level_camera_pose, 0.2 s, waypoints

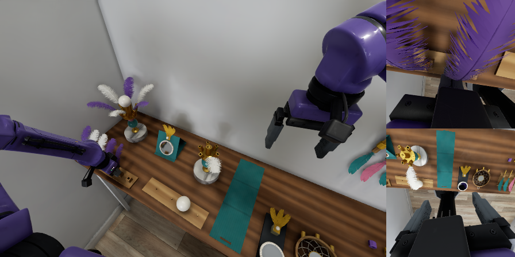R 220 294 227, 0 100 0, 97 0 -25, 94. L -342 688 378, 9 98 17, 88 1 -48, 6. Base. Camera 741, 0 73 69, 100 0 0
R555573307500600500597500475094 L414672344509598517588501452006 B500500500

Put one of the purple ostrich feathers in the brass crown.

L416665344510597520588501452003
